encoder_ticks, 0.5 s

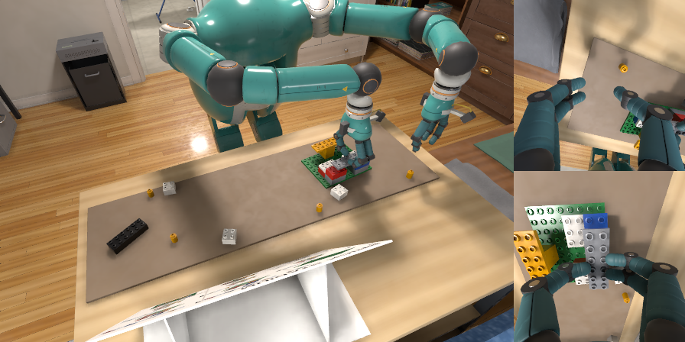R joints 121 25 -80 74 94 -86 73, 522 83 852, 3 1 -100, 100 5 3, 18, tips 0 -20 130, 12 16 131, -12 16 131. L joints 98 69 -58 87 -90 97 -36, 575 279 876, 0 0 -100, 23 -97 0, 41, tips 0 30 145, 12 -28 147, -12 -28 146. Torso joints 376. Base. Camera 1004 -380 1436, -67 26 -70, 41 91 -5
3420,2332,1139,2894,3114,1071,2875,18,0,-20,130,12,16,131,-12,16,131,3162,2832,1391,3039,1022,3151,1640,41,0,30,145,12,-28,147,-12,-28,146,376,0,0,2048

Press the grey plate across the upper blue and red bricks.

3414,2313,1135,2858,3121,1058,2849,4,0,-16,128,12,14,130,-12,13,129,3162,2832,1391,3039,1022,3151,1640,40,0,30,145,12,-28,147,-12,-28,146,376,0,0,2048
